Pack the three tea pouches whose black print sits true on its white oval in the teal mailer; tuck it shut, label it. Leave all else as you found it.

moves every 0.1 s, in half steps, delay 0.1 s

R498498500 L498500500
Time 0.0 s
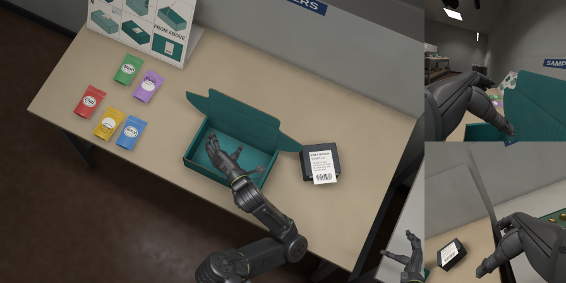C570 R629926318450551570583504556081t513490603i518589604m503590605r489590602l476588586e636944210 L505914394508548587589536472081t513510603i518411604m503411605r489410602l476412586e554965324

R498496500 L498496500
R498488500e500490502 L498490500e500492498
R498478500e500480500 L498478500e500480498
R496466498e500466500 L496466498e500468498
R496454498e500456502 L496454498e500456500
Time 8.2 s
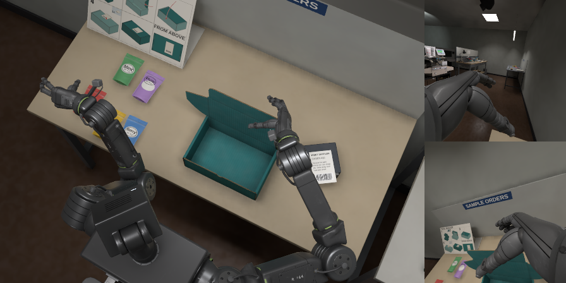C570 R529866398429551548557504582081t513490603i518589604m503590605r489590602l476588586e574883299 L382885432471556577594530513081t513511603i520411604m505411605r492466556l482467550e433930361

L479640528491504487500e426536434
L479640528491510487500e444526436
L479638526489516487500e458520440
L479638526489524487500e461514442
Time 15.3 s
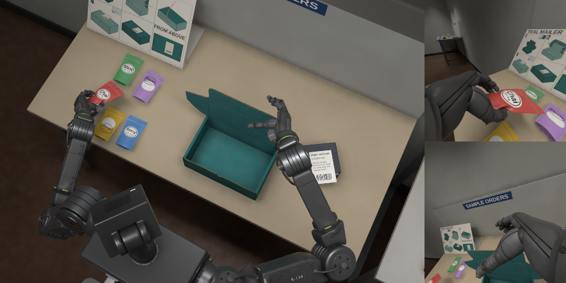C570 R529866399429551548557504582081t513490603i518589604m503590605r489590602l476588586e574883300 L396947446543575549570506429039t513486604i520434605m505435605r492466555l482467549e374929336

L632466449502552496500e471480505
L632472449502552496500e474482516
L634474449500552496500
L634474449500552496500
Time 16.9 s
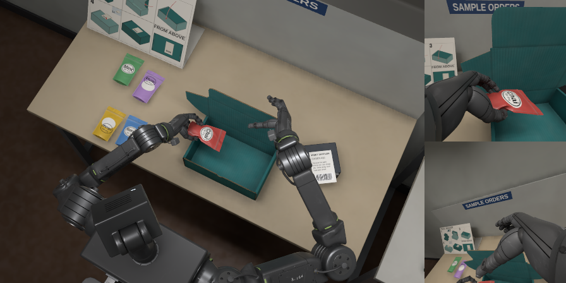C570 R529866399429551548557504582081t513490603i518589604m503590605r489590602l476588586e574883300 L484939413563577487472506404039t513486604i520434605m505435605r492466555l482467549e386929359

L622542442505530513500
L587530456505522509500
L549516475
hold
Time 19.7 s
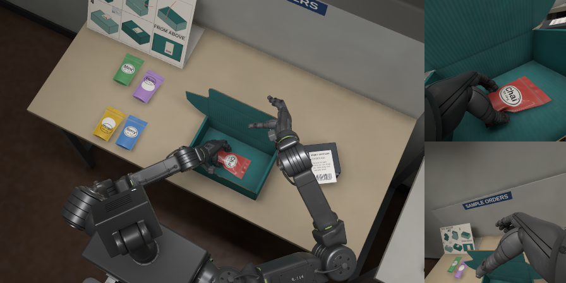C570 R529866398429551548557504582081t513490603i518589604m503590605r489590602l476588586e574883300 L502980404537592486454505411060t512496605i520424606m505425606r492466555l482467550e407935357

hold
hold
hold
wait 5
L494454499500494500500t500502500i500497500m500497500e493496507
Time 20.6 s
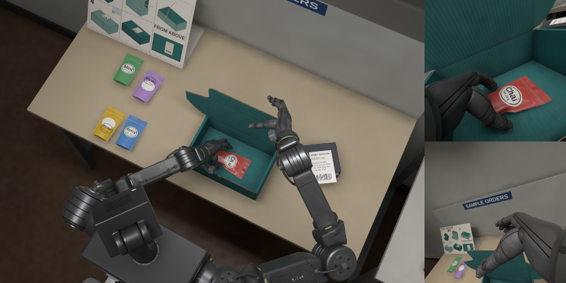C570 R529866398429551548557504582081t513490603i518589604m503590605r489590602l476588586e574883300 L502980404537592486454505411074t512504604i520418605m505418605r492466555l482467550e407935357

L490410501500488498500
L486374503502482496500t500504500i500496500m500495500
L482366504502480496500t500502500i500499500m500498500
L465372511503472494500t500503499i500497499m500496500
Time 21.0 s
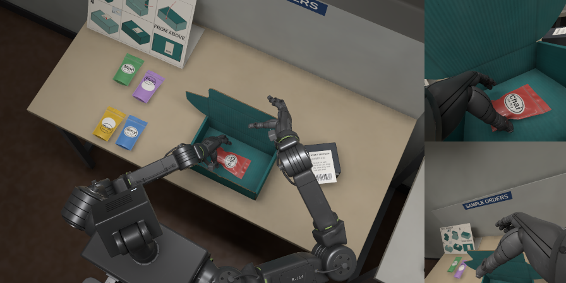C570 R529866398429551548557504582081t513490603i518589604m503590605r489590602l476588586e574883299 L501969404538592488459506409080t512507604i520414605m505414605r492466555l482467550e405934357

L446388519503466492500m500498500
L425420527503458490500t500502499m500498500
L409450531505454490500e461504470
L400476534505452490500
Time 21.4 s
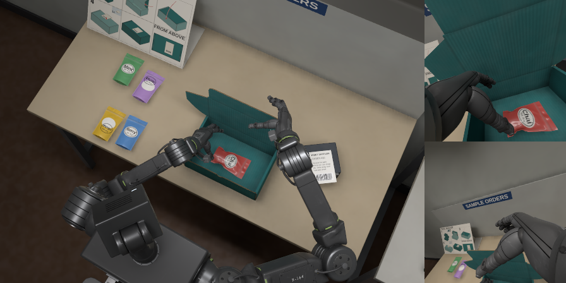C570 R529866398428551548557504582081t513490603i518589604m503590605r489590602l476588586e574883299 L495950407543590497475508403081t512509603i520411604m505411605r492466555l482467550e403935355

L396490536505452490500
L394498536505450490500
L394500536505450490500
L394502536505450490500
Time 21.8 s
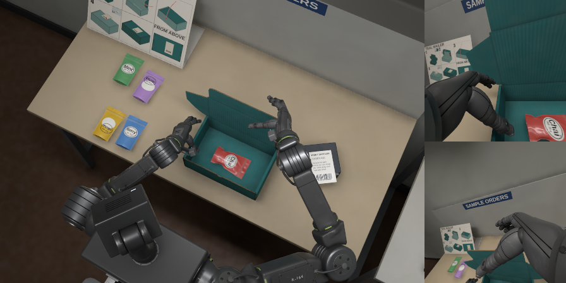C570 R529866398428551548557504582081t513490603i518589604m503590605r489590602l476588586e574883299 L481947413547588509499511401081t512510603i520411604m505411605r492466555l482467550e396936349

L394504534505452490500t500499501i500501501m500501500e470500455
L395508530505452490500t501500500i500500501m501500500e474500453
L395512524505450490500m500501500e479500450
L396520514505450490500
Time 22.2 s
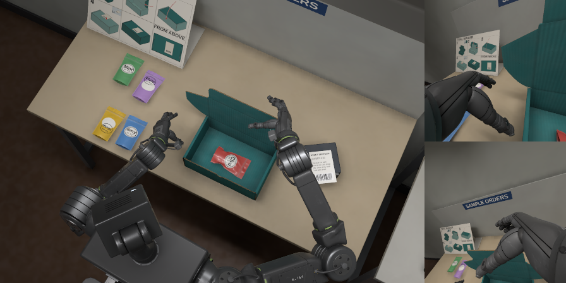C570 R529866398429551548557504582081t513490603i518589604m503590605r489590602l476588586e574883299 L462947420548584525529512405081t512510603i520411605m505411605r492466555l482467550e390936341

L397528506505450490500t500499500i500500501
L400536496505450490500
L400542490505450490500t499499501i500502501m500501500
L401546484505450490500e500496434
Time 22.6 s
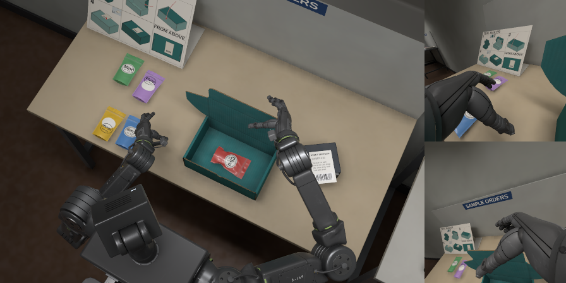C570 R529866398429551548557504582081t513490603i518589604m503590605r489590602l476588586e574883300 L446951422544581540554512417081t513509603i520412605m505412605r492466555l482467550e388936330

L401548482505450492500t500499501m500502500e487492450
L401548482505452492500e480490462
L403548482505452490500t500498501i500501500e474488473
L403548484505452490500m500501500e485490472
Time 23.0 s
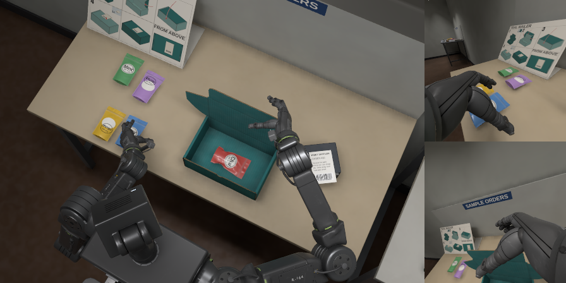C570 R529866398429551548557504582081t513490603i518589604m503590605r489590602l476588586e574883300 L432957420537578551573510432081t512509604i520413605m505413605r492466555l482467550e387935321

L409544485505454490500e499494474
L435532488503466494500
hold
hold
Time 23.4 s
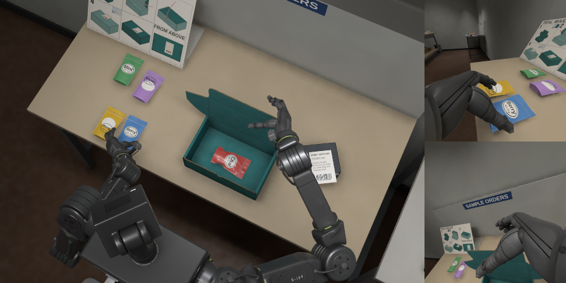C570 R529866398429551548557504582081t513490603i518589604m503590605r489590602l476588586e574883300 L416965419526574561588507454080t513507604i520414605m505414605r492466555l482467550e385933316

hold
hold
hold
L503522512490498503500i500501500m500501500
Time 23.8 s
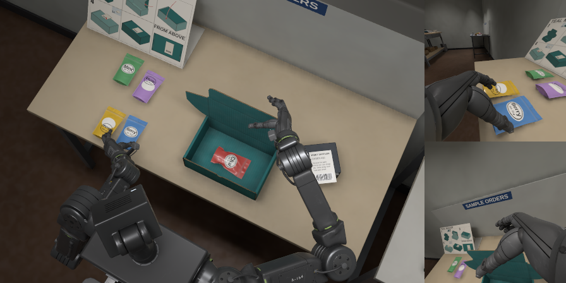C570 R529866399429551548557504582081t513490603i518589604m503590605r489590602l476588586e574883300 L414966418523574563591507459080t513507604i520414605m505414605r492466555l482467550e386933316

L510546523481498506500t500499500
L511560527477498508500
L510560521481500508500
L505552513487500505500
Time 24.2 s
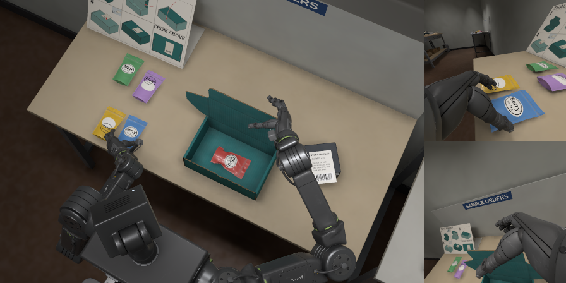C570 R529866399429551548557504582081t513490603i518589604m503590605r489590602l476588586e574883300 L415973421520580556591506459078t513506604i520415605m505415605r492466555l482467550e389935320

L504544504e508504517
L500528500
hold
hold
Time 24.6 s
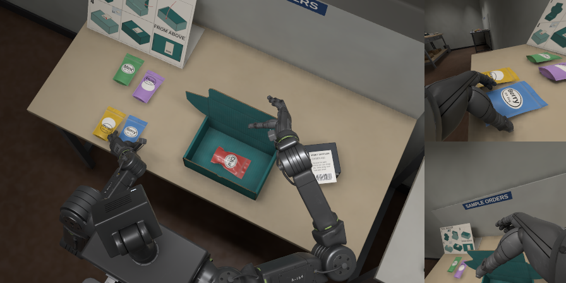C570 R529866398429551548557504582081t513490603i518589604m503590605r489590602l476588586e574883300 L415980422519583553591506459078t513506604i520415605m505415605r492466555l482467550e391936324

Lt500497500i500503500m500503500
L500500498t500491500i500509500m500508500
Lt500488500i500512500m500512500
Lt500489500i500512500m500512500
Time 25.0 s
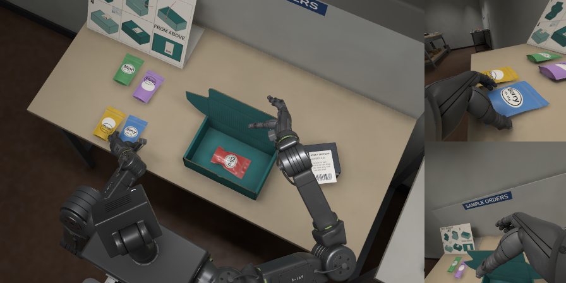C570 R529866399429551548557504582081t513490603i518589604m503590605r489590602l476588586e574883300 L415981422519583553591506459070t513502605i520420605m505418605r492466555l482467550e391936324

Lt500498500i500501500m500501500
Lt500494500i500503500m500503500r500500498l500500498
Lt500494500m500503500
Li500504500r500500497
